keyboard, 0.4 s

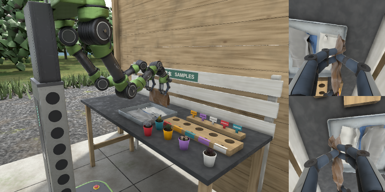R 158 342 1408, 9 99 8, -79 12 -60, 0, tips 0 -4 140, 12 8 144, -12 8 144. L 52 343 1545, 10 99 7, 79 -12 60, 0, tips 0 6 141, 12 -8 144, -12 -7 144. Base. Camera 1320, 0 25 97, 100 1 0

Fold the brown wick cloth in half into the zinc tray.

R> d36 f6 w19 i4 l5 L> d37 f6 w19 i4 l5
